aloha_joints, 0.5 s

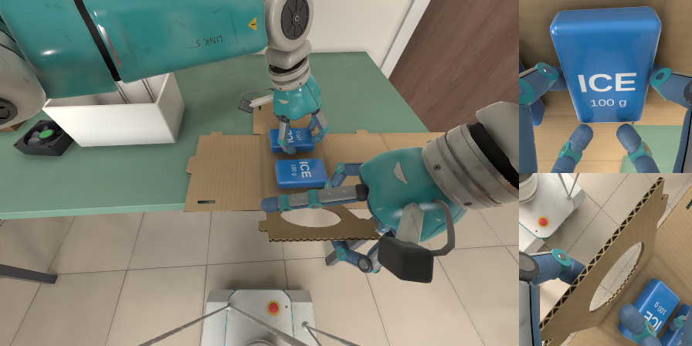R joints 32 46 -70 133 42 -67 84, 248 -90 81, 7 46 -89, 100 1 9, 35, tips 0 -25 112, 96 0 109, 0 24 111, -93 0 112. L joints 53 -3 -53 53 -128 70 99, 455 -93 31, 1 -34 -94, 69 68 -24, 57, tips 0 46 123, 42 0 122, 0 -24 120, -22 0 119. Torso joints 539. Base. Head 0 54. Camera 148 0 323, 58 0 -81, 0 -100 0
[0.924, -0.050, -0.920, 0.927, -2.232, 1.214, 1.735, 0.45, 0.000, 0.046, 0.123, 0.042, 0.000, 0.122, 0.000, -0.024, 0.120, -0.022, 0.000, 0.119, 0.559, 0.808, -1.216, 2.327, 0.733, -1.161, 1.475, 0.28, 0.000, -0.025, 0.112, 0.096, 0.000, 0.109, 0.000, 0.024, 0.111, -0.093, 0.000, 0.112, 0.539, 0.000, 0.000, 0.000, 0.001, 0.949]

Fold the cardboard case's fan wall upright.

[0.917, -0.052, -0.919, 0.912, -2.228, 1.200, 1.722, 0.33, -0.001, 0.033, 0.121, 0.025, 0.007, 0.120, 0.000, -0.024, 0.120, -0.021, 0.000, 0.119, 0.708, 0.820, -1.117, 2.224, 1.028, -1.160, 1.390, 0.15, 0.000, -0.018, 0.107, 0.090, 0.000, 0.114, 0.000, 0.014, 0.105, -0.089, 0.000, 0.114, 0.539, 0.000, 0.000, 0.000, 0.003, 0.949]
